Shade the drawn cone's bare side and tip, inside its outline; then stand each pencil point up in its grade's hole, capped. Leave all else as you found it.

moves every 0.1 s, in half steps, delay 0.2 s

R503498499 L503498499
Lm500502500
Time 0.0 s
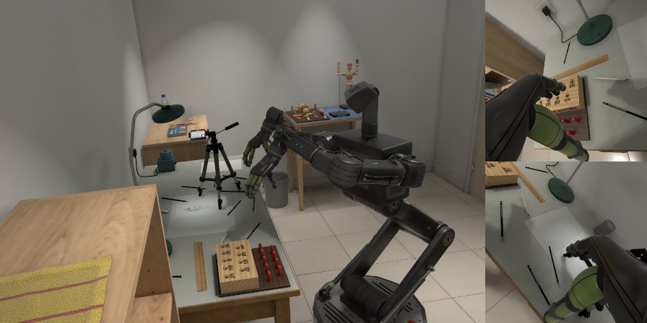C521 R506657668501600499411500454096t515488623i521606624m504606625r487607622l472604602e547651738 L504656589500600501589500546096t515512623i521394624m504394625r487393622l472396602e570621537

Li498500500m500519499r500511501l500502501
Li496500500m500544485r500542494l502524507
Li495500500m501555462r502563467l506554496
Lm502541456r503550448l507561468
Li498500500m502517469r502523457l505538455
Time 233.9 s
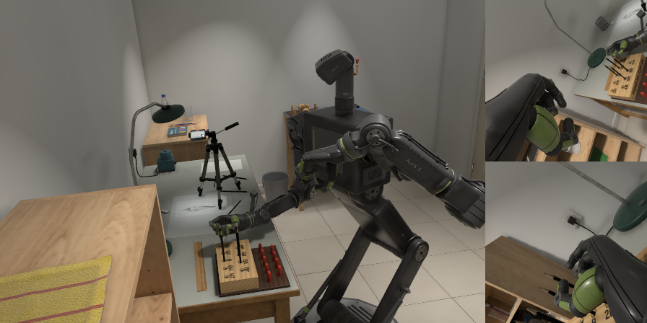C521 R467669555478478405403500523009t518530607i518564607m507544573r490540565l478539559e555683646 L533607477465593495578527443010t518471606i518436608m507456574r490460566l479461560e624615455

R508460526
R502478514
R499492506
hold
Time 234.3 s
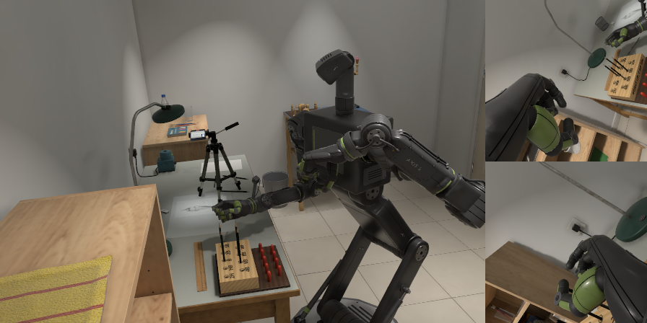C521 R469660561477478405403500523009t518530607i518564607m507543574r490540566l478539559e561682648 L533607477464593495578527443010t518471606i518436608m507456574r490460566l479461560e624615455

hold
R513516511513498511500
R524532518526496524500
R530540521535496537500
R532534517538494545500
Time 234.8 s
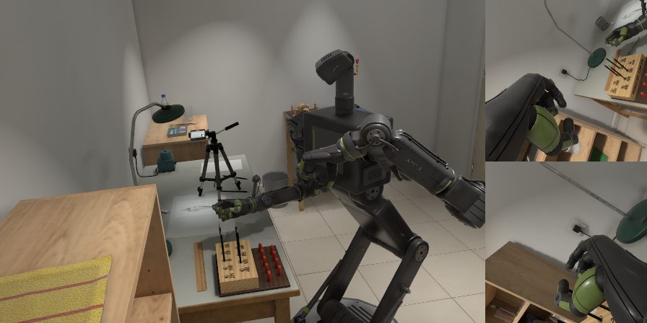C521 R471663562479483404403493522009t518530607i518564607m507543574r490540566l478539559e559680655 L533607477465593495578527443010t518471606i518436608m507456574r490460566l479461560e624615455

R528498507529492554500
R523460493516490559500
R517422479500488555500
R513398464489484546500
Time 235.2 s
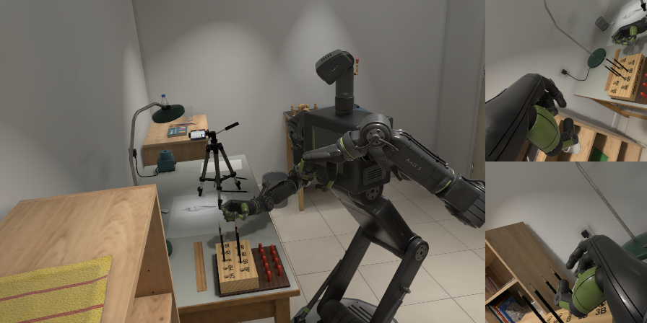C521 R477668565485500401409460513009t518530607i518564607m507543574r490540566l478539559e553675666 L533607478464593495578527443010t518471606i518436608m507456574r490460566l479461560e624615455

R517396446492476536500
R525408430502470528500
R531424422516466521500
R538442421529466518500
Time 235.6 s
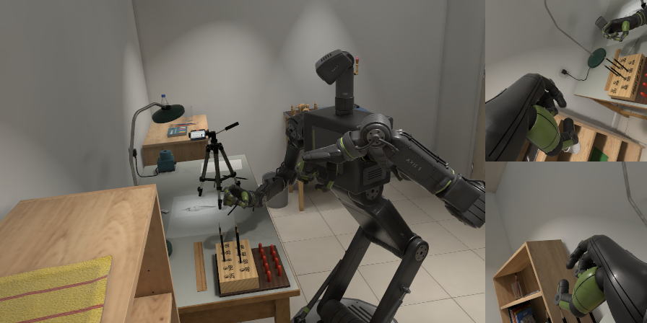C521 R483646554502495400430429503009t518530607i518564607m507543574r490540566l478539559e530673666 L533607477465593495578527443010t518471606i518436608m507456574r490460566l479461560e624615455

R539476428544470515500
R536508440557476512500
R530518457560480513500
R525516470560486518500
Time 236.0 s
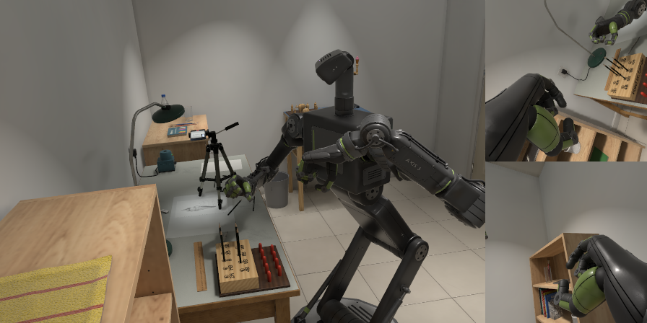C521 R492638537525522406444424468009t518530607i518564607m507543574r490540566l478539559e503660662 L533607477465593495578527443010t518471606i518436608m507456574r490460566l479461560e624615455

R519516489561492521500e414396476
R512518503563496521500e433408474
R498532523565502518500e453426477
R485546540563510517500e468440484
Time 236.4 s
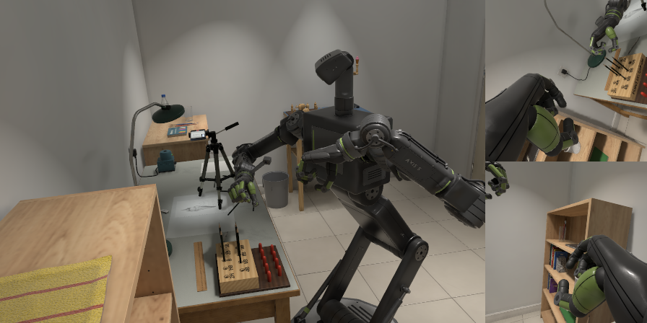C521 R497644532527564428458441431009t518530607i518564607m507543574r490540566l478539559e484639658 L533607477465593495578527443010t518471606i518436608m507456574r490460566l479461560e624615455

R475550557561516516500
R468544567562518514500
R469534569556518513500
R472522567547518514500
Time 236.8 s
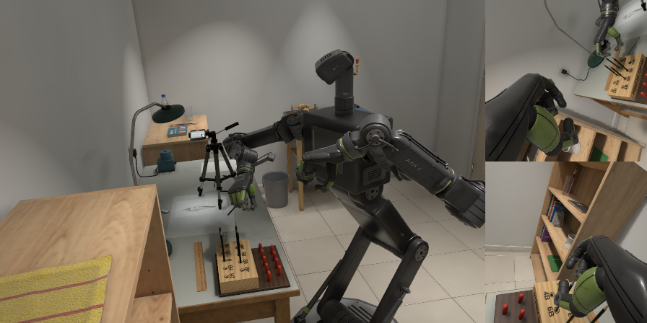C521 R494654540515590459458469415009t518530607i518564607m507543574r490540566l478539559e479630656 L533607477465593495578527443010t518471606i518436608m507456574r490460566l479461560e624615455

R478514556537516511500
R485508541528510507500
R491504522516506503500
hold
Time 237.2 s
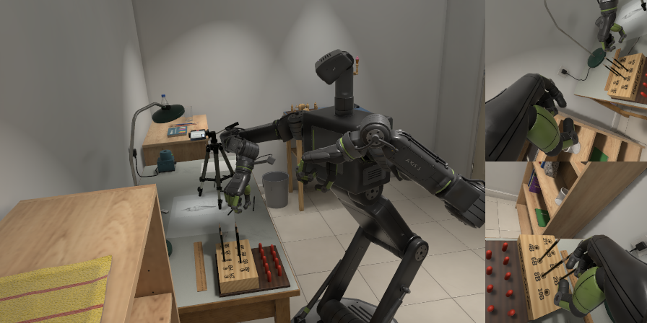C521 R487661556502600495447497415009t518530607i518564607m507543574r490540566l478539559e477623654 L533607477465593495578527443010t518471606i518436608m507456574r490460566l479461560e624615455

hold
hold
hold
hold
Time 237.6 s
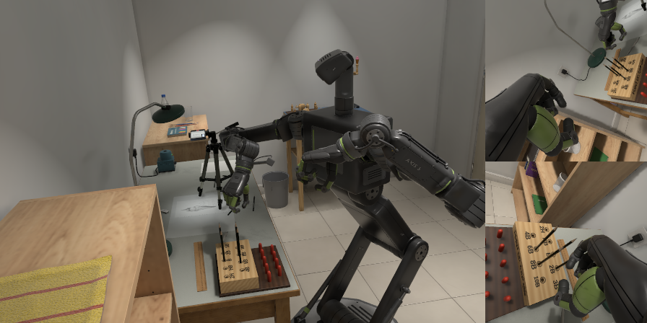C521 R486661558501600500446501416009t518530607i518564607m507543574r490540566l478539559e476623653 L533607477465593495578527443010t518471606i518436608m507456574r490460566l479461560e624615455

R504500502
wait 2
R502498501
hold
R502498501
R511496496496514494500
R521494488493530483500
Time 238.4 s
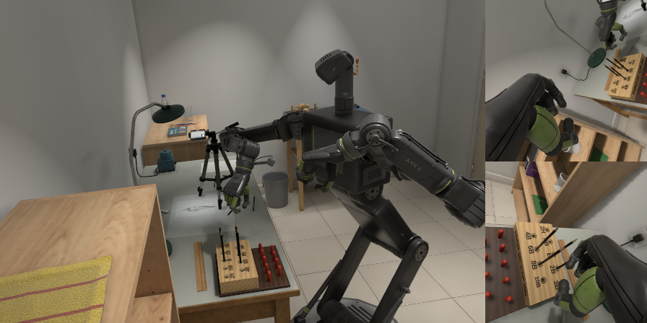C521 R486662558501600500446501416009t518530607i518564607m507543574r490540566l478539559e476623653 L533607477465593495578527443010t518471606i518436608m507456574r490460566l479461560e624615455

R530494479487542476500
R536494475485550471500e495518460
R538494476484556468500e496522458
R538496476484556468500e499528455
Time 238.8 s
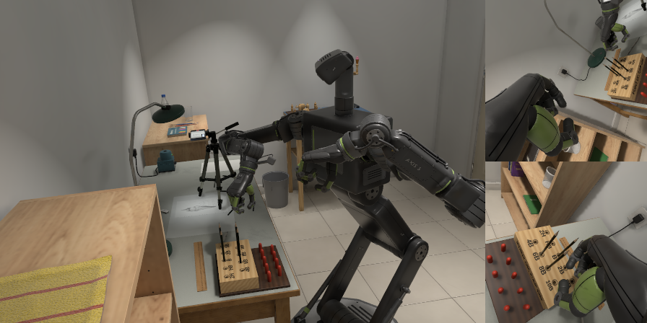C521 R493661553517598489424506435009t518530607i518564607m507543574r490540566l478539559e475626646 L533607477465593495578527443010t518471606i518436608m507456574r490460566l479461560e624615455

R537500478483556470500e503534457
R536504482483558470500
R533508483486558469500
R532510484486558469500
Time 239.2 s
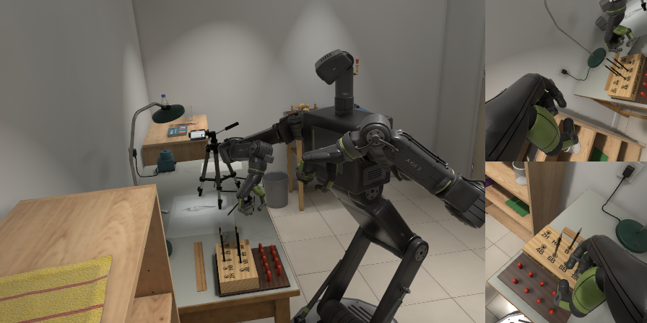C521 R500660548530591470408519465009t518530607i518564607m507543574r490540566l478539559e475631639 L533607477465593495578527443010t518471606i518436608m507456574r490460566l479461560e624615455

R528516489485558471500
R526522492485558471500
R520532501487558472500
R513544511489560472500e532552502
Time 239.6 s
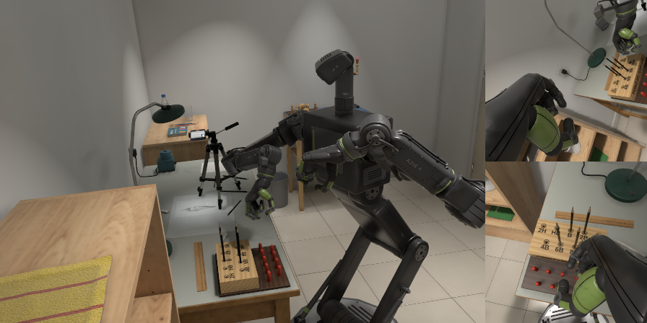C521 R507663543532577445410543508009t518530607i518564607m507543574r490540566l478539559e480644630 L533607477465593495578527443010t518471606i518436608m507456574r490460566l479461560e624615455

R499562530492560476500e535550533
R485580550495558478500e541548562
R477586571500554482500e543536585
R477582584502552487500e551530593
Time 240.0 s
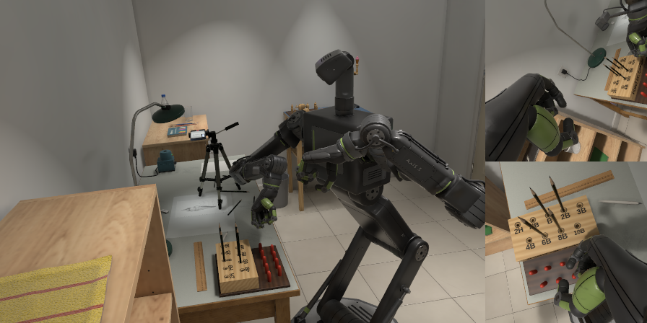C521 R507674546520569430428559537009t518530607i518564607m507543574r490540566l478539559e486653632 L533607477465593495578527443010t518471606i518436608m507456574r490460566l479461560e624615455

R483570596503550490500e575538598
R489560606504548491500e597544598
R495548613508544493500e603532594
R495536617511538492500e604516588
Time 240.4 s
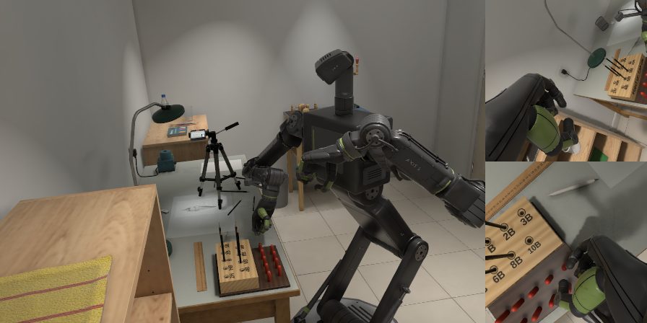C521 R501693567496569427458565563009t518530607i518564607m507543574r490540566l478539559e504664658 L533607477465593495578527443010t518471606i518436608m507456574r490460566l479461560e624615455

R494526619512534493500e601504582
R494520619514530494500e599494572
R492514618516526494500e598488560
R488510616518524495500e597486547
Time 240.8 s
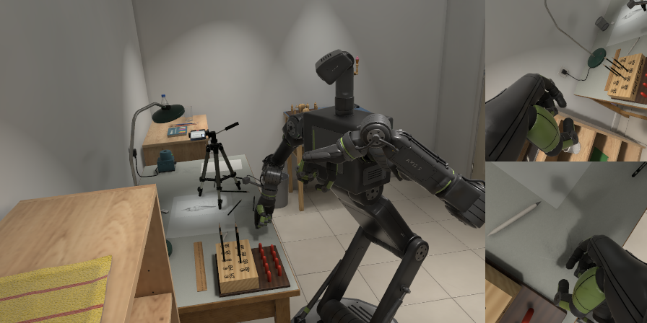C521 R499699590483574435479561576009t518530607i518564607m507543574r490540566l478539559e521665672 L533607478464593495578527443010t518471606i518436608m507456574r490460566l479461560e624615455

R487508618520520494500e581476544
R489502619520518494500
R487498618520516494500
R483498618522514495500
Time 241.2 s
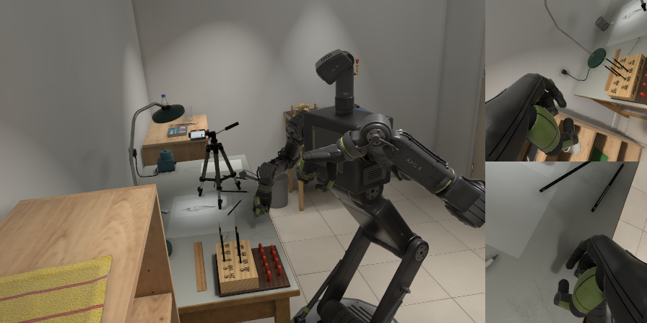C521 R496702621476584452497549587009t518530607i518564607m507543574r490540566l478539559e544658687 L533607478464593495578527443010t518471606i518436608m507456574r490460566l479461560e624615455

R481498617523514493500e520442541
R482498616523512493500e521446535
R481498617522510495500e529456523
R481498617522510495500e540482508
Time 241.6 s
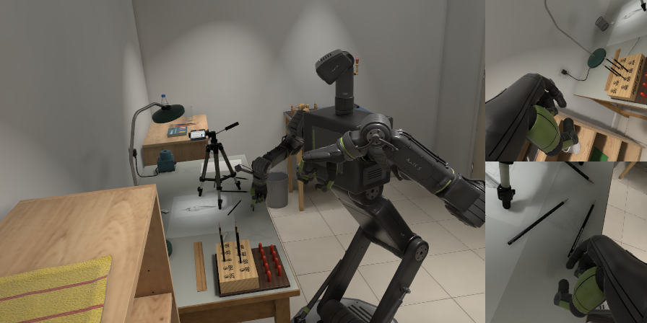C521 R494702645476591467507535593009t518530607i518564607m507543574r490540566l478539559e548647695 L533607478464593495578527443010t518471606i518436608m507456574r490460566l479461560e624615455

R481498617523510493500
R479500617525510494500e525498499
R479500617525510494500e516498499
R480502615523510493500e510502498
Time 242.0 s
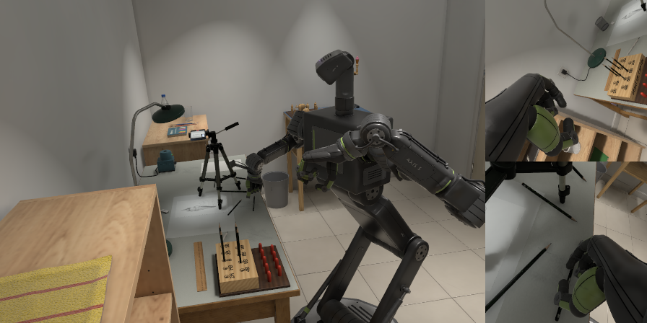C521 R490702675480597487515516597009t518530607i518564607m507543574r490540566l478539559e556641698 L533607478464593495578527443010t518471606i518436608m507456574r490460566l479461560e624615455

R481506604522506495500e504508495
R483510587520506496500e497508496
R487514565515504496500e491502500
R490516544510502498500e490498502
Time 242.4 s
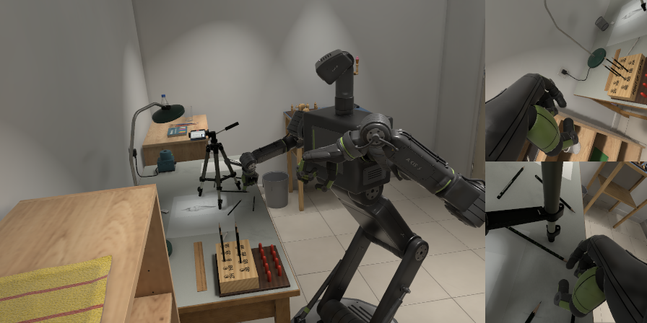C521 R487704699484599504521500598009t518530607i518564607m507543574r490540566l478539559e558641698 L533607478464593495578527443010t518471606i518436608m507456574r490460566l479461560e624615455

R496512522
hold
R501500498502500501500
hold
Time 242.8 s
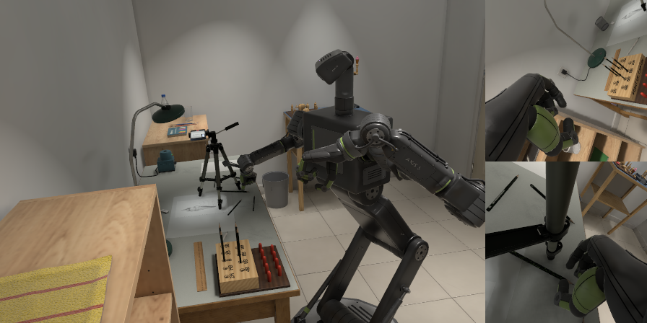C521 R486706706485599508522496597009t518530607i518564607m507543574r490540566l478539559e557641698 L533607478465593495578527443010t518471606i518436608m507456574r490460566l479461560e624615455

hold
R498498499
hold
R496498498
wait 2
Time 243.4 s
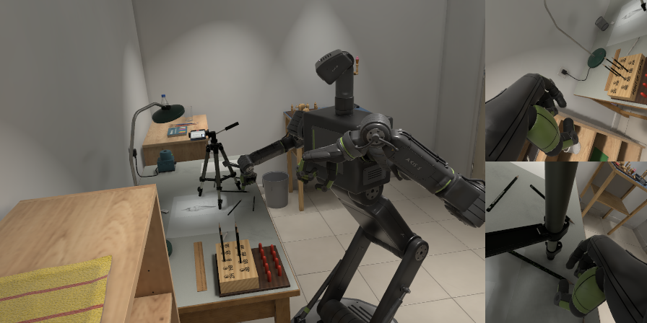C521 R486706705485598508522495597009t518530607i518564607m507543574r490540566l478539559e556641698 L533607478465593495578527443010t518471606i518436608m507456574r490460566l479461560e624615455

hold
R498500499
R497504501500502500500
R498508504
R499508506
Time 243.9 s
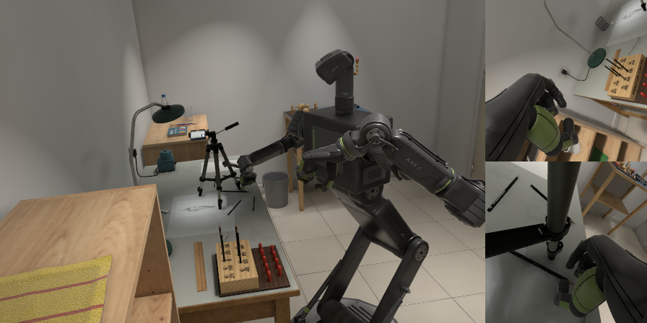C521 R485707705485598508522495597009t518530607i518564607m507543574r490540566l478539559e556641698 L533607478465593495578527443010t518471606i518436608m507456574r490460566l479461560e624615455

R499508506
R499508506500502500500
R497508505
R498508504
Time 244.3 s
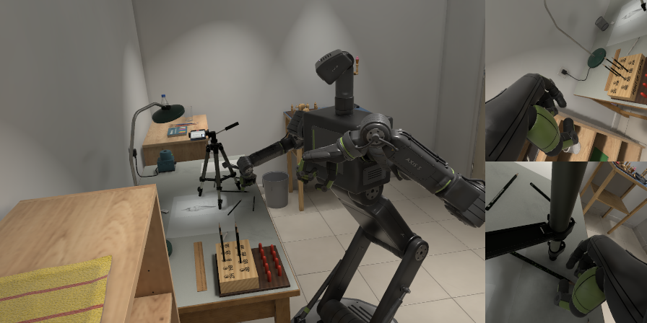C521 R485709707485599509523495597009t518530607i518564607m507543574r490540566l478539559e556642698 L533607478465593495578527443010t518471606i518436608m507456574r490460566l479461560e624615455

R500508500
R501510498
R500510500
R500508500
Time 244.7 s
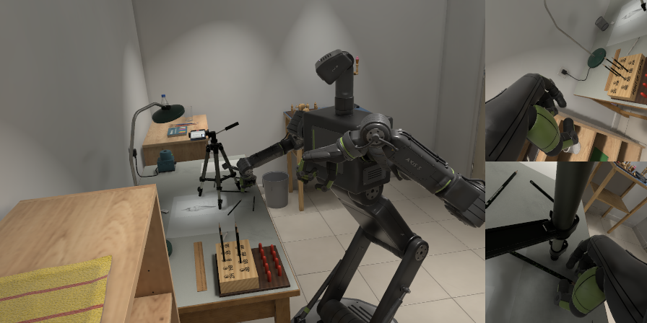C521 R485711707485599509524495597009t518530607i518564607m507543574r490540566l478539559e555643697 L533607478465593495578527443010t518471606i518436608m507456574r490460566l479461560e624615455

R500508500
R498508499
R500498500
R500498500t500499500
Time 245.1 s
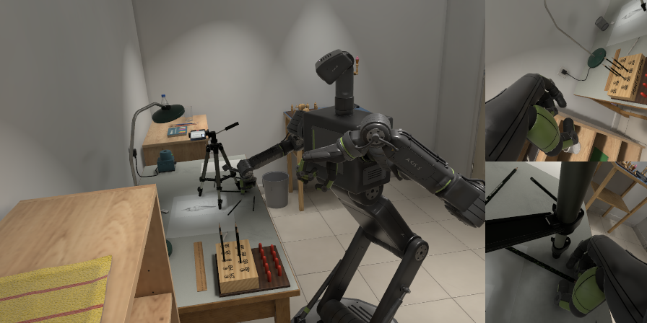C521 R485713707485598509524495597008t518530606i518564607m507543574r490540566l478539559e555644697 L533607478464593495578527443010t518471606i518436608m507456574r490460566l479461560e624615455

hold
hold
hold
hold
Rt500501500i500499500
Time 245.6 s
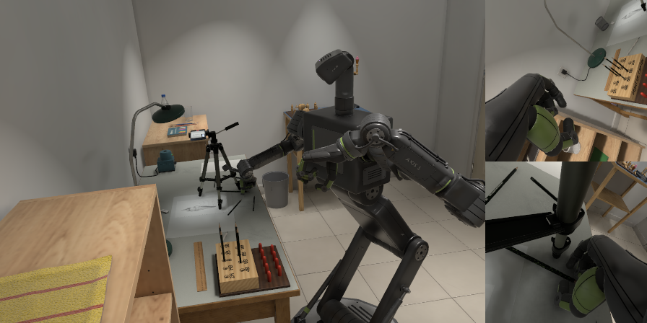C521 R485713707485599509524495597009t518530606i518564607m507543574r490540566l478539559e555644697 L533607478465593495578527443010t518471606i518436608m507456574r490460566l479461560e624615455

Rt500505500i501495500
hold
Ri501495500
Ri500495500
Rt500501500i500495500
Rt500497500i500495500
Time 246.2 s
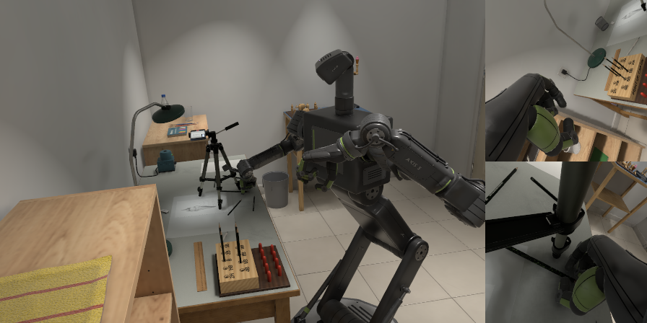C521 R485713707485599509524495597002t518534606i519559608m507543574r490540566l478539559e555644697 L533607478465593495578527443010t518471606i518436608m507456574r490460566l479461560e624615455

Ri501495500
Rt500500499i500499500
Rt500505499i500498498m500500499r500500499l500500499
Rt500504501i500498500m500500501r500500501l500500501
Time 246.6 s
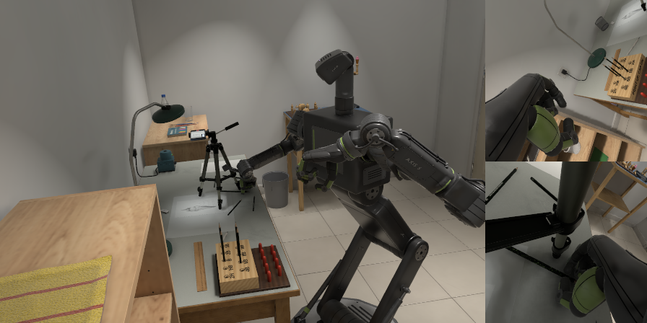C521 R485713707485599509524495597001t518532606i519553608m507543574r490540566l478539559e555644697 L533607478465593495578527443010t518471606i518436608m507456574r490460566l479461560e624615455

Rt500504501
R501500498t500500499i500499500m499500500l501500501
R501502498t500502498i501497497m500500498r500501498l501500498
Rt500504497i501495496m500500497r500500497
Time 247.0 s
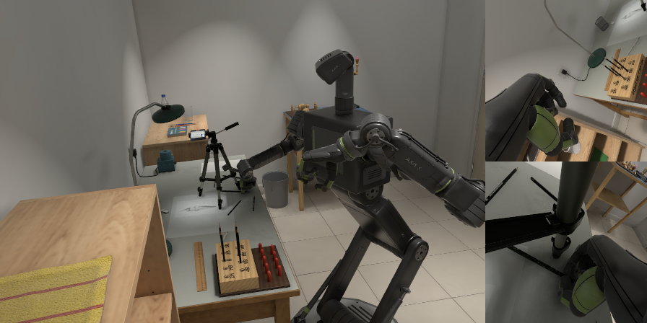C521 R485713707485598509524495597000t518536607i519553608m507543574r490540566l478539560e555644697 L533607478465593495578527443010t518471606i518436608m507456574r490460566l479461560e624615455

Rm500500497r500500497l501500497
Rt501506498i501494497m500500497r500500497l501500497
R498502499m500500497r500500497
Rm500500497r500500497l500500498
R500500500m500500497r500500497l500500498
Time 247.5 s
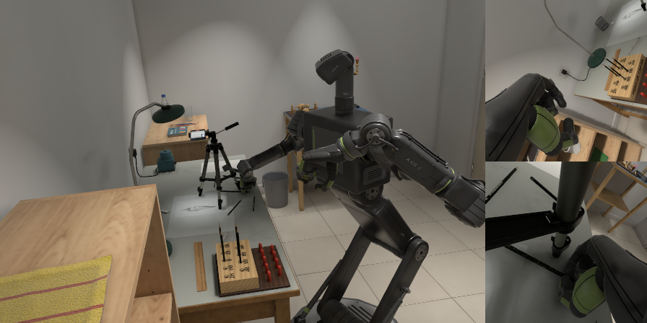C521 R485713707485599509524495597000t518536606i519552608m507543570r490540562l479539556e555644697 L533607478465593495578527443010t518471606i518436608m507456574r490460566l479461560e624615455

hold
Rm500500497r500501497l500501498
hold
Rm500500497l500501498
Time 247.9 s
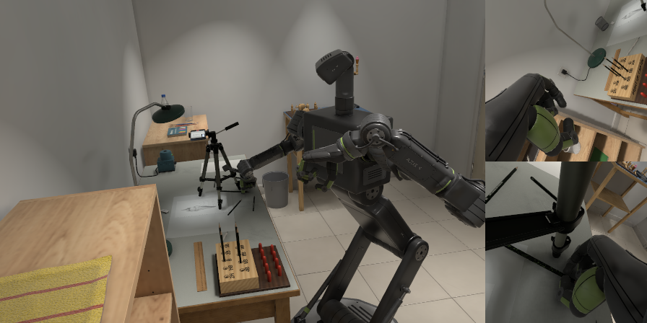C521 R485713707485598509524495597000t518536606i519552608m507544566r490540559l479539553e555644697 L533607478465593495578527443010t518471606i518436608m507456574r490460566l479461560e624615455

hold
Rm500501498r499501499l500501499
R498498499t501509495i502491494
R498492499t501511494i502489493r500501499
R498484499r500502499
R500480500i502489493
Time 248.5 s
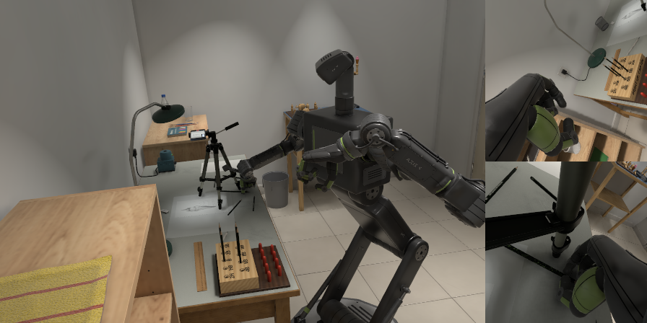C521 R485713707485599509524495597000t518536606i519552608m507544563r490541557l478541551e555644697 L533607478465593495578527443010t518471606i518436608m507456574r490460566l479461560e624615455

R510480485496498498500t501512494
R522480459489494499500
R536480435476484499500e555502491
R545476420461472499500e586518473
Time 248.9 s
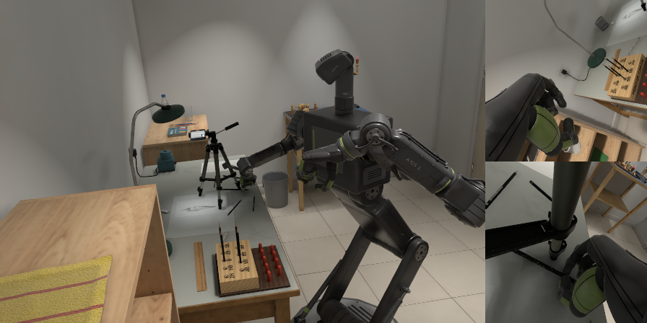C521 R486709705485599506522497597000t518536606i520552608m507545563r490543556l478541551e559643697 L533607478465593495578527443010t518471606i518436608m507456574r490460566l479461560e624615455

R545472415452462499500e598532454
R537472418449456500500e586538446
R527476424452452503500e567540444
R520480430455448505500e547542443
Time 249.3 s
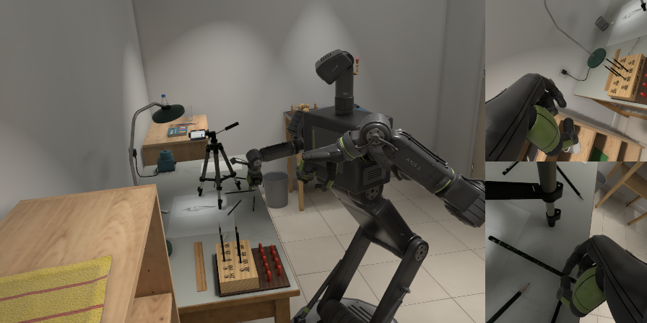C521 R494704689487597479505522597000t518536606i519552608m507545563r490543556l478541551e573647691 L533607478465593495578527443010t518471606i518436608m507456574r490460566l479461560e624615455

R512482433461444508500e529534454
R507482435465442512500e516530463
R499482437473440516500e508518479
R493484441479438521500
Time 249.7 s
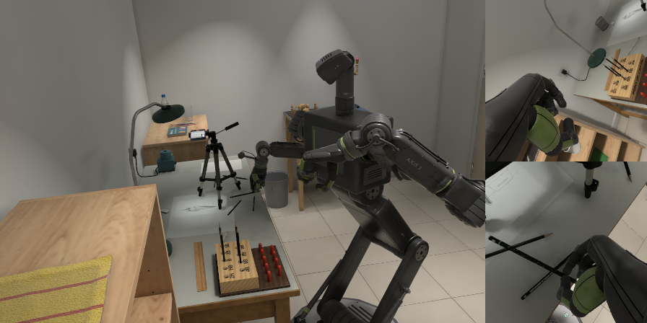C521 R500698670500582443463553576000t518536606i519552608m507545563r490543556l478541551e584657678 L533607478464593495578527443010t518471606i518436608m507456574r490460566l479461560e624615455

R487484445483438525500
R484484446489440528500
R480482446492442531500
R477484447495442533500
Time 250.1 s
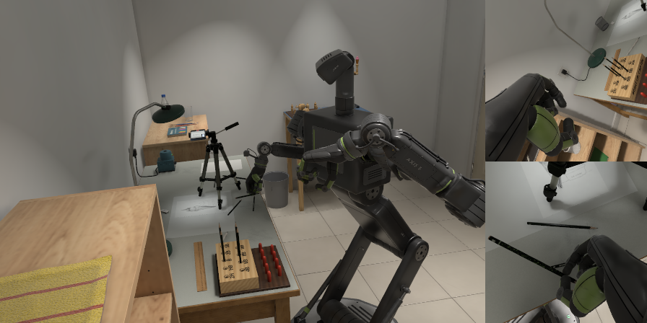C521 R499695658514574435430554547000t518536606i519552608m507545563r490543556l478541551e584657678 L533607478464593495578527443010t518471606i518436608m507456574r490460566l479461560e624615455

R474484448498442537500
R474482448499444539500
R474482448501446540500
R473482445501446540500
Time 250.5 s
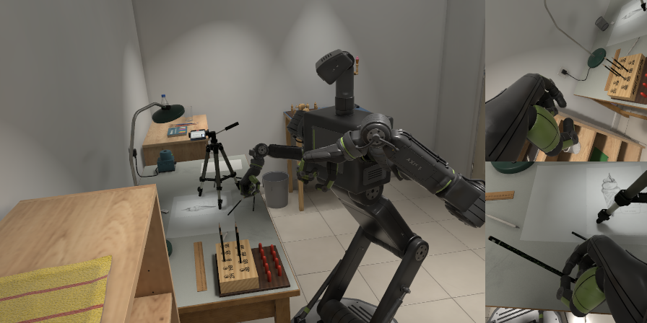C521 R494691645523578442405530503000t518536606i519552608m507545563r490543556l478541551e578659679 L533607478464593495578527443010t518471606i518436608m507456574r490460566l479461560e624615455

R472480442501448545500
R475480441500450547500
R483484456500464533500
R492492480499484515500
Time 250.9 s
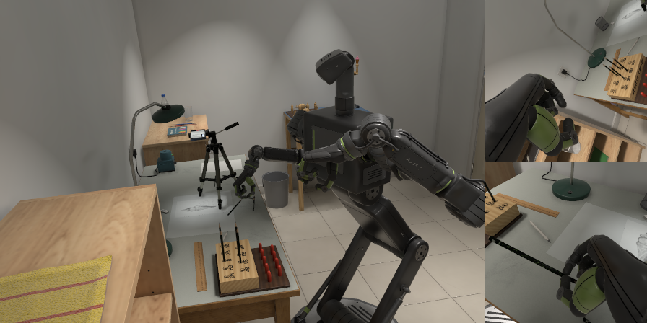C521 R488688635519585450405503469000t518536606i519552608m507545563r490543556l478541551e573661680 L533607478464593495578527443010t518471606i518436608m507456574r490460566l479461560e624615455

hold
hold
hold
hold
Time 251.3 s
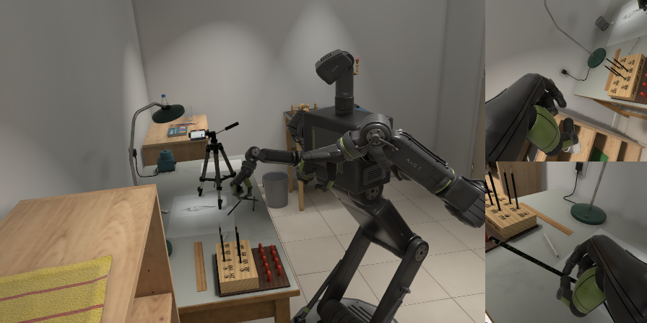C521 R486686629514587453412489453000t518536606i519552608m507545563r490543556l478541551e570662679 L533607478464593495578527443010t518471606i518436608m507456574r490460566l479461560e624615455

hold
R499502502
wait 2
R498498495501498503500
R492488472499480520500
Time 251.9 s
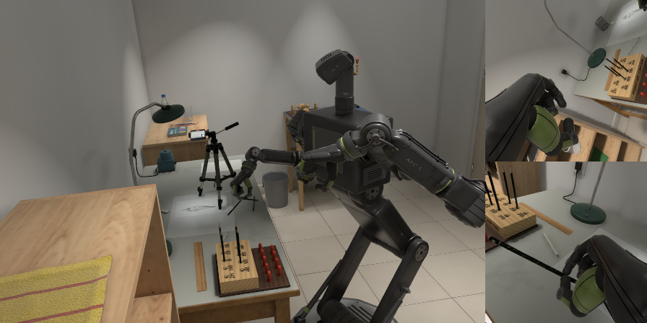C521 R486686629514587453412489454000t518536606i519552608m507545563r490543556l478541551e570662679 L533607478464593495578527443010t518471606i518436608m507456574r490460566l479461560e624615455

R481476447497462539500i502488491
R478474436497456547500
R478474434497458552500
R481474433496458554500
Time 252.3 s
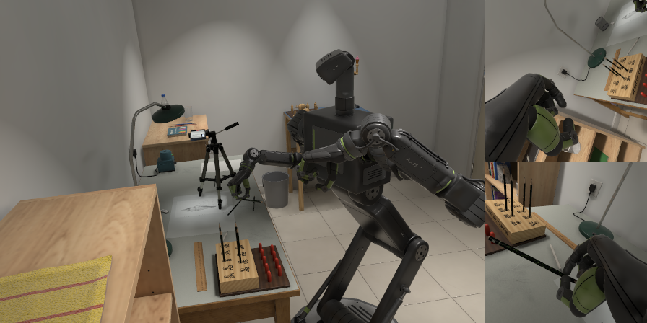C521 R482682620503589455430469436000t518536606i520552608m507545563r490543556l478541551e564665678 L533607478464593495578527443010t518471606i518436608m507456574r490460566l479461560e624615455

R483472434495458556500
R486472438494460555500e463526471
R485472439494462555500
R487470440495462556500
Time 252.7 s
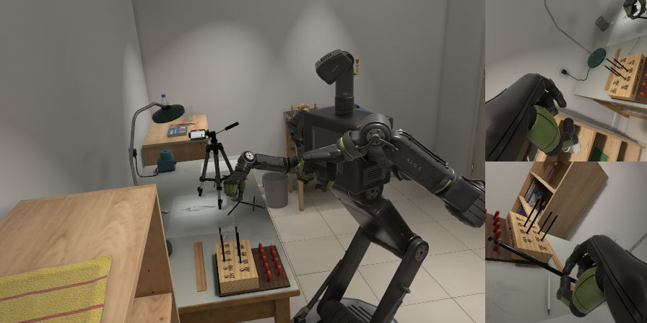C521 R477676605481585450471447421000t518536606i520552608m507545563r490543556l478541551e556670673 L533607478465593495578527443010t518471606i518436608m507456574r490460566l479461560e624615455

R488468441495462557500
R488470446495464557500
R489470448495464557500
R489468448495464557500
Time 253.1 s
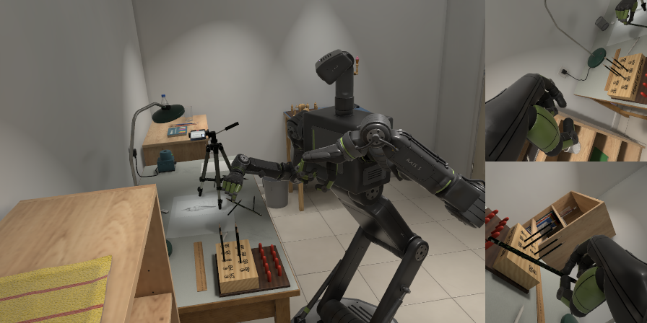C521 R474670593465573441512441420000t518536606i520552608m507545563r490543556l478541551e549673669 L533607478465593495578527443010t518471606i518436608m507456574r490460566l479461560e624615455

R489470448495464556500
R489472448495464556500
R488474447495464557500
R487480445496464558500t502511495
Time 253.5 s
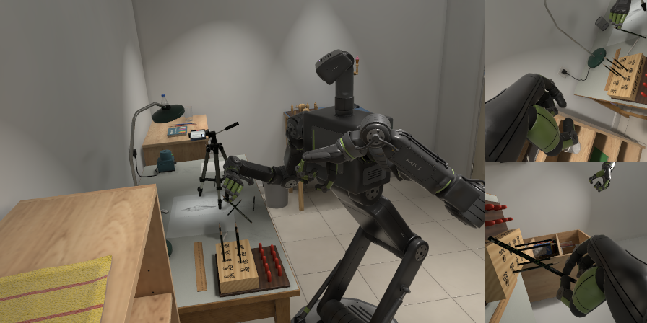C521 R471662579455550426561457433000t518536606i520552608m507545563r490543556l478541551e533676662 L533607478465593495578527443010t518471606i518436608m507456574r490460566l479461560e624615455

R485486444495466556500
R485498444495470551500
R485512444495474542500
R487522454498484528500
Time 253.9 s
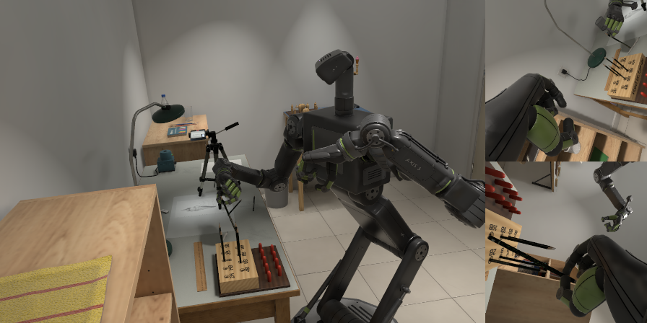C521 R468658565458529414587488453000t518536606i520552608m507545563r490543556l478541551e520675653 L533607477465593495578527443010t518471606i518436608m507456574r490460566l479461560e624615455

R491526467500492513500
R496518485
R501506498499500502500
R501498503
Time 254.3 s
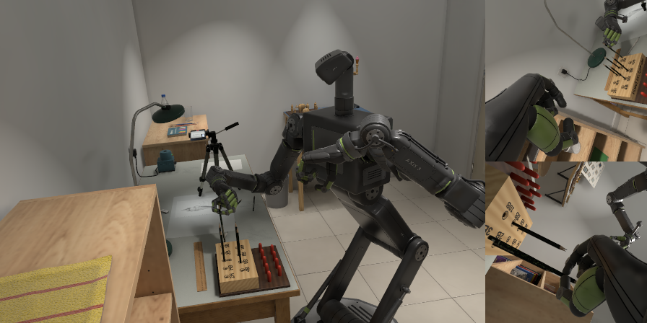C521 R466663557462523410592500461000t518536606i520552608m507545563r490543556l478541551e517675648 L533607477465593495578527443010t518471606i518436608m507456574r490460566l479461560e624615455

hold
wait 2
R500498504
R502496505
hold
